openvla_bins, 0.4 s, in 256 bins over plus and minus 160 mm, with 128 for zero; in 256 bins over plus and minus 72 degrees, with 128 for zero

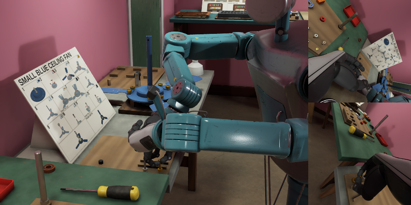R 12 181 1170, 2 93 36, -87 19 -46, 0, tips 18 36 106, 19 53 108, 7 44 69. L -14 44 950, 8 -36 93, 69 -65 -31, 24, tips 15 -27 124, 24 -66 126, 6 -66 125. Base. Camera 616, -2 -93 -36

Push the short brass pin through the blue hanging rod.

128 114 123 128 128 128 1 128 128 128 128 128 128 128 128 124 128 128 128 128 128 128 64 128 128 128 128 128 128 128 128 128 128 128 128
